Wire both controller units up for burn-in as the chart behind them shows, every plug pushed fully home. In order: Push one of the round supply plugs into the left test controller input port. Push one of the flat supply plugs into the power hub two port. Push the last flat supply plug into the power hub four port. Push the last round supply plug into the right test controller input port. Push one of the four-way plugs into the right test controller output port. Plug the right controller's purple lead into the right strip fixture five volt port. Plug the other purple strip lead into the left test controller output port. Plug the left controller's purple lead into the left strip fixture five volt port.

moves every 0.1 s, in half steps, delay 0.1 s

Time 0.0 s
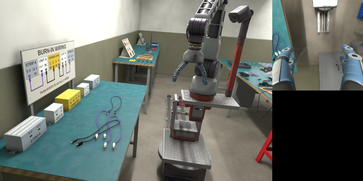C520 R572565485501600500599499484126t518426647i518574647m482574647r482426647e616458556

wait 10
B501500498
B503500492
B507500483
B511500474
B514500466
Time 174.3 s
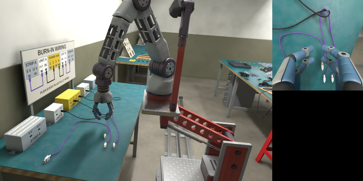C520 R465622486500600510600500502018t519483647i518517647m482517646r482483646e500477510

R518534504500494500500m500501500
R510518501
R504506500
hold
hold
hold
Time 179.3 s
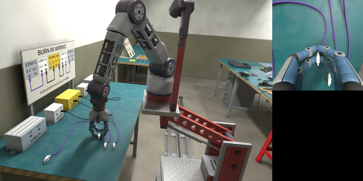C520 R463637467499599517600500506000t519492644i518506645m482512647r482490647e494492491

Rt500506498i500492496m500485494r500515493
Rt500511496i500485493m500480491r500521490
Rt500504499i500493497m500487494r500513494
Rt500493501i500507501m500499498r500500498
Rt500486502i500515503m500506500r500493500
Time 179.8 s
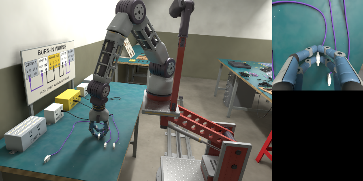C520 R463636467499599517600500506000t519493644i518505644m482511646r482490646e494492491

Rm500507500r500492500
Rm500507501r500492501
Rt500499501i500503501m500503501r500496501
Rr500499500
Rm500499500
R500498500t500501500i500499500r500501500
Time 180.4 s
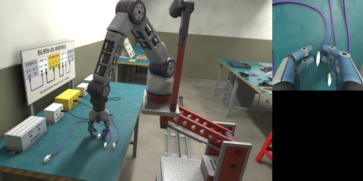C520 R463636467499599517600500506023t519481647i518519647m482519647r482482647e494492491

R500494500
R500486500
R500480504t500501500i500499500
R497480514496500500500
R492482521492500499500
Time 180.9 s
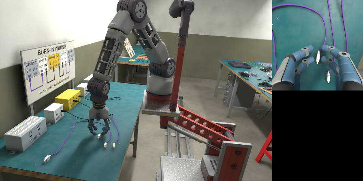C520 R463633468499599517600500507021t519482647i518518647m482518647r482482647e495490493

R492486519492500499500
R495492512494500499500
hold
R500500504
hold
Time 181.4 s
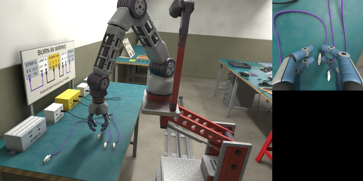C520 R462631471499599511600500506020t519482647i518518647m482518647r482482647e495486498

hold
R481506492501508494500
R465514486501518490500
R463522486501520488500
R475520489501516492500
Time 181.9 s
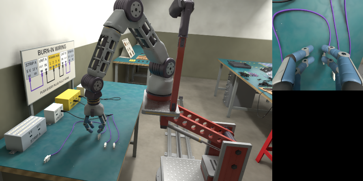C520 R458632470504599512600496500020t519482647i518518647m482518647r482482647e491489497

R488516495500508496500
R502508498498502498500
R508504499498500498500
R512498499499500494500
R516496500499500488500
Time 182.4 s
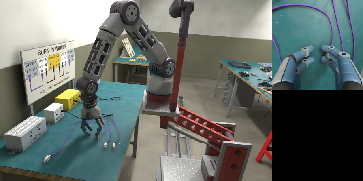C520 R456636468510599511599491493020t519482647i518518647m482518647r482482647e487493496

R516498500500500482500
R516502500498500478500
R516504498498500476500
R520506500500500480500
R522508498499500488500
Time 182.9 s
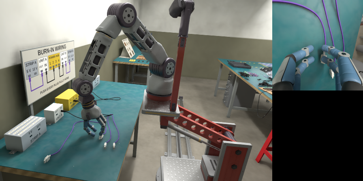C520 R461636468527596510596473493020t519482647i518518647m482518647r482482647e484496496

R526506499499500494500
R528502499
R522502500499500508500
R514502499496502518500
R512506499493502525500
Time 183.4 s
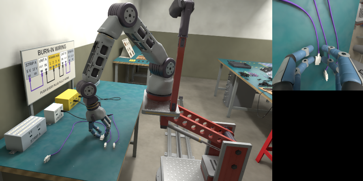C520 R467637468527596509596473493020t519482647i518518647m482518647r482482647e485496495

R510510501491502531500
R508514501491502531500
R506516501493500527500
R504514500496500516500r500498501
Rr500497502
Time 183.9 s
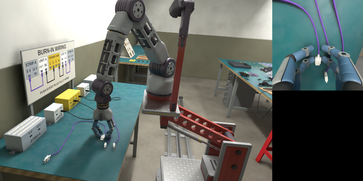C520 R468638468503600502600497493019t519483646i518518647m482518646r482485645e493489495

R500512500500500500500r500497502
Rm500501501
Rr500496502
Rt500501500i500499500m500500501r500497501
Rt500504500i500495500m500496501r500498501
hold
Rt500505500
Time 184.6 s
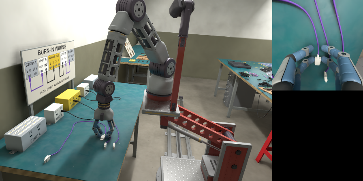C520 R469638468501600501600499493019t519482646i518517646m482517646r482484646e494489495

Rt500505500i500495500m500501500
Rt500505500i500495500
Rt500505500i500495500
Rt500505500i500495500
Rt500505500i500495500m500501500
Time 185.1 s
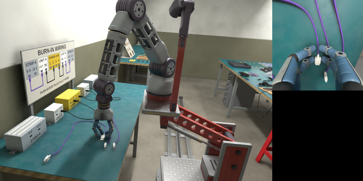C520 R469638468501600501600499493005t519489647i518510647m482517646r482484646e494489495

Rt500505500i500495500
Rt500505500i500495500
Rt500505500i500494500
Rt500506499
R502514500t500507499i500494499
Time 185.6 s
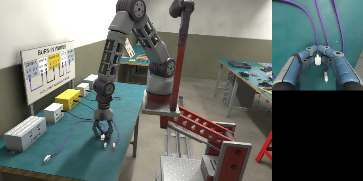C520 R469638468501600502600500493000t519492647i518506647m482518646r482483646e494489495

Rt500508496i500490495m500493498r500508497
Rt500519490i500474485m500476490r500525489
Rt500529481i500460471m500463479r500538478
Rt500530479i500458467m500461475r500540474
hold
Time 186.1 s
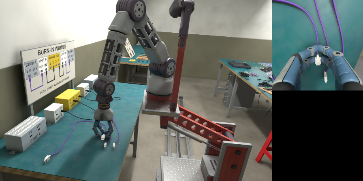C520 R469639468501600502600499493000t519496646i518505647m482514645r482486645e494489495

hold
R498482502
R497454510498506500500
R494428540498520502500
R489424571498536502500
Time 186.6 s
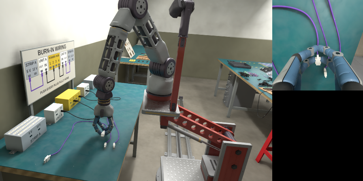C520 R469632469501600501599499489000t519496646i518505647m482514645r482487645e496486498

R486440597496544500500
R483466611496546500500
R478486618496542502500
R478496618498538502500
R478502620498538502500
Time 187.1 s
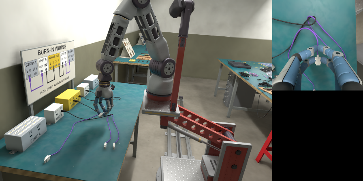C520 R464621497500600496588499452000t519496646i518505647m482514645r482487645e500473519

R478502618498538502500
R478502618500538502500
R478500618500538504500
R476502618500538504500
R476502618500538504500
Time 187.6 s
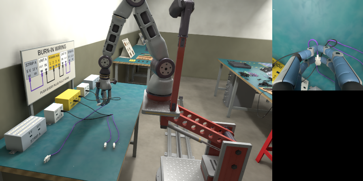C520 R458621530496600494565499424000t519496646i518505647m482514645r482487645e497471538

R474502618500538504500
R474502618500538502500
R474502616502538502500
R474502616502538504500
R474502616502538504500
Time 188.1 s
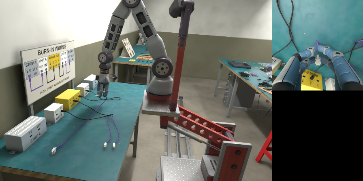C520 R451621561491600496534499406000t519496646i518505647m482514645r482487645e494472556

R472502618502538504500
R472504616502538504500
R472508616502538504500
R473522610502538504500
R470536600502534502500
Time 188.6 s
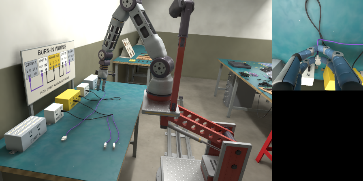C520 R444622590487599499503499400000t519496646i518505647m482514645r482487645e492476573

R456540576502526502500
R445532549502516502500
R449518525
R461508510
R478502504
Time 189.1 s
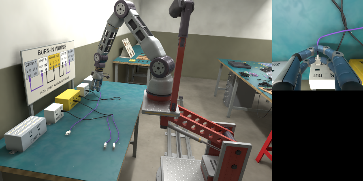C520 R432630608486599502482499402000t519496646i518505647m482514645r482487645e483486584

R492500501
Rt500529480
hold
hold
hold
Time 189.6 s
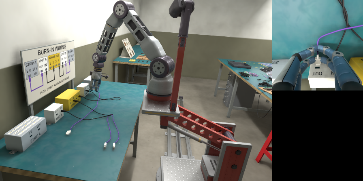C520 R430631609486599502483500402000t519496646i518505647m482514645r482487645e482487584

R496496504
R491494507500500498500
R489496505
R492498503
R492500501
R492500501
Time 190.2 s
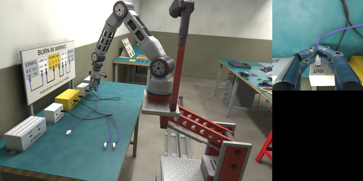C520 R428630610486599502483500401000t519496646i518505647m482514645r482487645e482487584

R490500501
R492500501
R494500501
hold
hold
